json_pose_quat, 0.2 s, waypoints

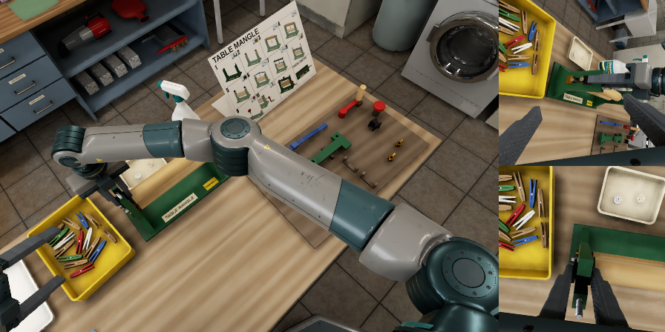R 797 -279 193, 0 0 -100, -48 -88 0, 28. L 797 -76 299, 1 -79 -62, 1 -62 79, 128. Base. Camera 313 -73 994, 20 -45 -87, -94 -34 -4
{"right": {"position": [0.797, -0.279, 0.193], "rotation": [0.001, -0.969, 0.249, -0.001], "gripper": 0.028}, "left": {"position": [0.797, -0.076, 0.299], "rotation": [0.437, 0.899, 0.007, 0.003], "gripper": 0.128}, "base": [0.000, 0.000, 0.000]}

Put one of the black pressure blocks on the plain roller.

{"right": {"position": [0.797, -0.280, 0.192], "rotation": [0.001, -0.967, 0.253, 0.000], "gripper": 0.041}}
